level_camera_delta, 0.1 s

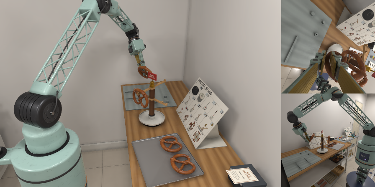R 15 602 1469, 27 83 -48, 38 -56 -74, 16. Base. Camera 862, -1 47 88, 100 2 0

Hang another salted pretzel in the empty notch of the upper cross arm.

R543505496495496516484 B500500500
